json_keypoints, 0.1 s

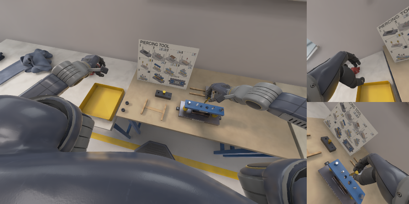R 437 -210 215, 1 1 -100, 93 36 1, 6, tips 16 36 124, 24 55 125, 6 59 125, -10 43 56, -22 42 50. L 438 398 273, 33 11 -94, -89 -30 -34, 43, tips 15 -18 124, 24 -75 126, 6 -75 126, -10 -40 66, -21 -39 59. Base. Head 14 62. Camera 94 16 694, 45 11 -88, 24 -97 0
{"right": {"points": [435.7, -211.1, 335.5, 424.6, -214.5, 215.3, 448.7, -205.1, 215.6], "thumb": [15.6, 36.2, 124.3], "index": [24.3, 55.4, 125.2], "middle": [6.0, 58.5, 125.3], "ring": [-10.1, 43.5, 55.6], "little": [-22.0, 42.0, 50.5]}, "left": {"points": [398.6, 384.6, 386.2, 409.7, 388.1, 262.7, 465.5, 407.0, 284.2], "thumb": [14.8, -17.7, 124.3], "index": [23.8, -75.5, 125.5], "middle": [6.1, -75.4, 125.6], "ring": [-9.9, -39.9, 65.7], "little": [-21.4, -38.9, 59.3]}, "base": [0.0, 0.0, 0.000], "head": [0.248, 1.082]}

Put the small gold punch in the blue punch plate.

{"right": {"points": [437.1, -211.2, 323.8, 428.2, -214.1, 203.7, 446.8, -206.8, 203.8], "thumb": [16.3, 47.5, 120.5], "index": [22.9, 50.1, 123.2], "middle": [5.7, 51.8, 122.3], "ring": [-10.4, 42.9, 55.8], "little": [-21.5, 41.5, 50.8]}, "left": {"points": [398.8, 384.3, 386.1, 409.8, 387.8, 262.6, 465.8, 406.8, 284.1], "thumb": [14.3, -17.0, 124.3], "ring": [-9.9, -40.3, 65.5], "little": [-20.9, -39.0, 59.1]}, "head": [0.247, 1.080]}
